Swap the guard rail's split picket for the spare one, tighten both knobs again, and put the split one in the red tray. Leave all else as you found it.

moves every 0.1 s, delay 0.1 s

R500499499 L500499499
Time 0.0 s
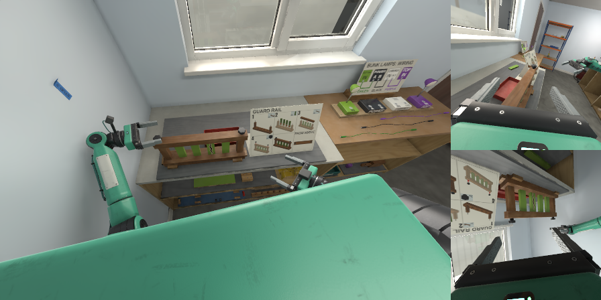C557 R556646326428531562437511423110e598630199 L425631363591514539540494409110e418647263

B500496503
B500484512
B500470524
B499457534
B500448540
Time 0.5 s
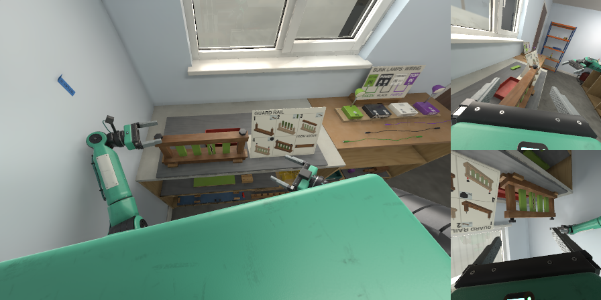C557 R557646326428531563437511423110e598630198 L426631363591513539540494409110e419647264

B500443544
B500442546
B500447542
B500457534
B500469525
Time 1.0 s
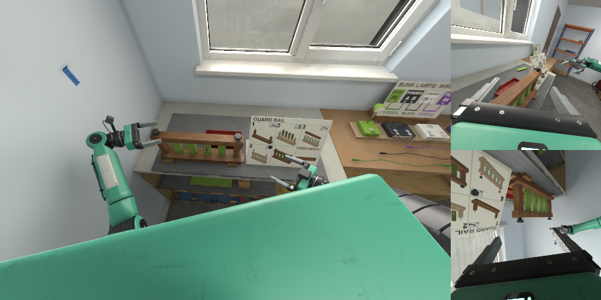C557 R555646326428530562437510423110e594630198 L424630363591514539541494409110e415647263

B500483514
hold
hold
hold
hold
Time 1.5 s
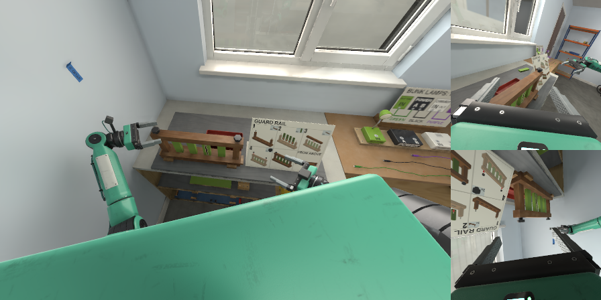C557 R556646326428531562437511423110e598630199 L425631363591513539541494409110e419647263

hold
hold
hold
hold
R495497503497502512500 L497501502511504508500
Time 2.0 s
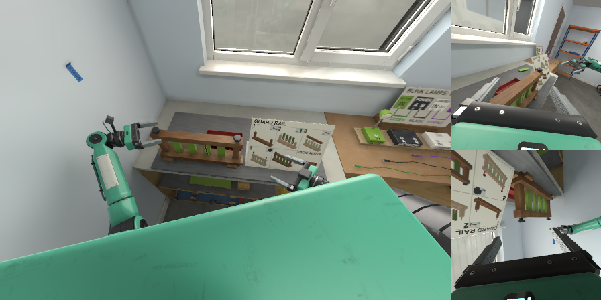C557 R556646326428531562437511423110e598630199 L425631363591514539540494409110e418647263

R490495508493504524500 L496504506522509517500
R487493513489503534500 L495505509530513522500
R485491514486502540497 L494506509534515524492
R485490514482499543500 L493505509536517524500
R485490514480495545495 L493504508536519524492
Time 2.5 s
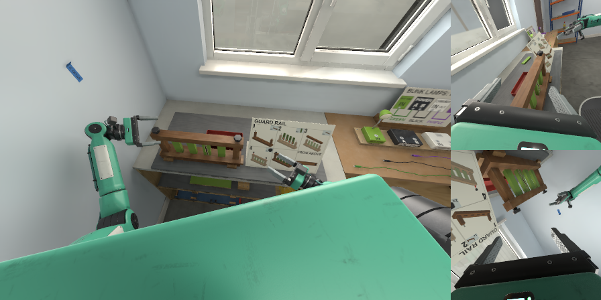C557 R550643332422500563442460429107e590637204 L423633367591529531514549414102e410643267

R486491514477492544500e486517524 L494503507535521524500
R486492514475489541495 L494503507535523523494
R487493514474487538500 L494501508535524522500
R487494514473485536495 L493500508535525521494
R488494513472483533500 L493499507533527520500
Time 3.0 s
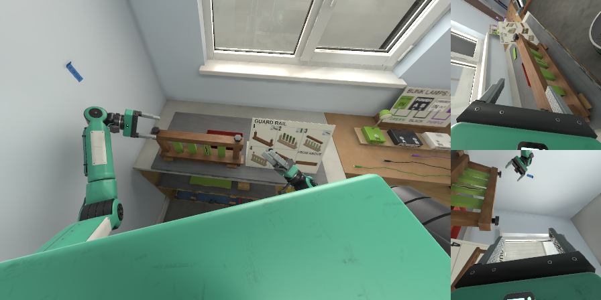C557 R542639340425467557508410458092e585645216 L419635372584551520456584469085e399634275

R489495513470481530495 L494498506531528520495
R489496514468481528500 L494497507531530520500
R489496514467481526496 L494498507530532520494
R489496514466481523500 L494497507528533519500
R489497514464481521495 L494496507528535518495
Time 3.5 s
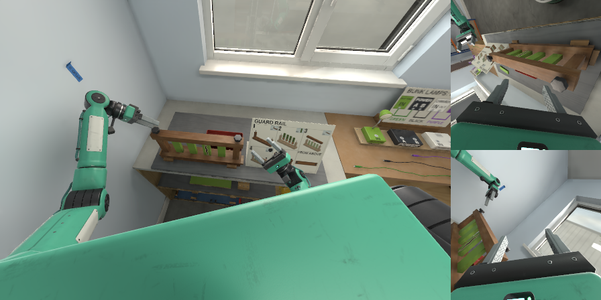C557 R535636349426459554560424524083e594646228 L415635376569571512433557547074e391625281

R489497514462483519500 L494496508526535517500
R489497514459484518496 L494497508524537518494
R489497514457485517500 L493498508522539518500
R489498514456488515495 L493500508520539518497
R488498514453491513500 L493505507518541517500
